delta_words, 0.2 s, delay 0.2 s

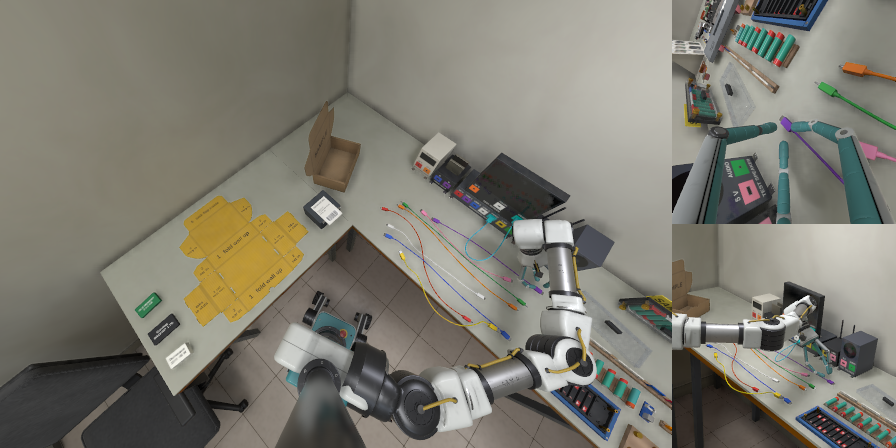R 772 889 109, 54 70 -47, -52 72 46, 25, tips 0 -19 200, 17 9 200, -17 9 199. Base. Camera 926, -1 93 37, 100 1 0

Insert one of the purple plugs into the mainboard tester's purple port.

R right 13 down 18 near 18 cw 4 close 1t500500500i500499499m499501501 B500500500
